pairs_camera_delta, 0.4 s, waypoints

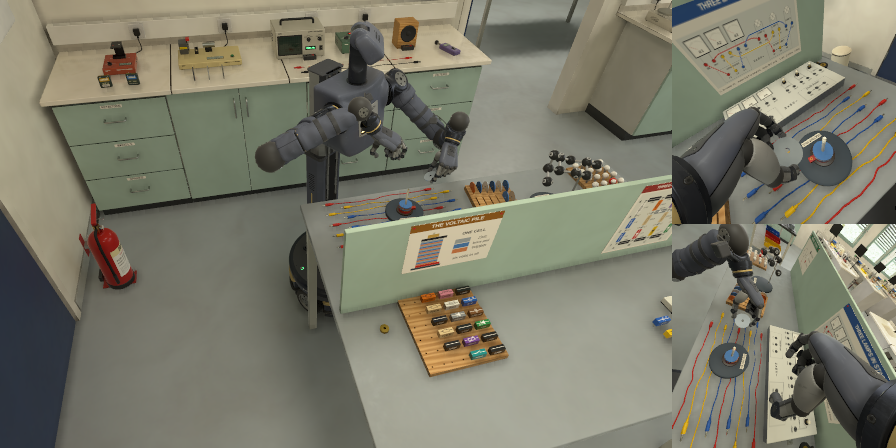R 175 -226 1511, -2 63 77, 99 12 -7, 40, tips 15 9 116, 15 85 117, 7 43 74, -10 40 66, -22 39 60. L 367 -186 1711, -40 63 66, 0 -72 69, 30, tips 15 -15 124, 15 -76 125, 6 -44 65, -10 -41 58, -22 -41 52. Base. Camera 1238, 3 -71 -70

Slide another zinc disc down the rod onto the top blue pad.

R: position x=+0 y=+0 z=+0 grip=+1 thumb thumb_x=+0 thumb_y=+0 thumb_z=+0 index index_x=+0 index_y=+1 index_z=+1 middle middle_x=+0 middle_y=+0 middle_z=+0 ring ring_x=+0 ring_y=+0 ring_z=+0 little little_x=+0 little_y=+0 little_z=+0 | L: position x=-72 y=+27 z=+7 rotation rx=-1.6 ry=-15.6 rz=+14.1 grip=-15 thumb thumb_x=+0 thumb_y=-8 thumb_z=-1 index index_x=+0 index_y=+7 index_z=-1 middle middle_x=+0 middle_y=+0 middle_z=+0 ring ring_x=+0 ring_y=+0 ring_z=+0 little little_x=+1 little_y=+0 little_z=+0
